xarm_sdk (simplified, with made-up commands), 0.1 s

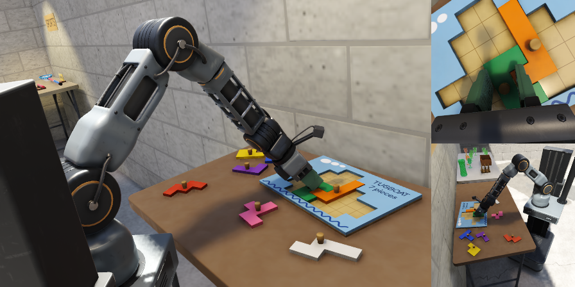R 427 -416 39, 14 -60 -79, -97 -24 0, 35. Base. Camera -474 -359 502, 92 18 -34, 13 -98 -16
arm.set_servo_cartesian([426.6, -416.1, 39.3, 179.8, -37.9, -76.2])
arm.set_gripper_position(317)
base.move(0.0, 0.0, 0.0)

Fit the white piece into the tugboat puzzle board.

arm.set_servo_cartesian([426.7, -416.2, 39.3, 179.8, -37.9, -76.1])
arm.set_gripper_position(341)
base.move(0.1, 0.0, 0.0)
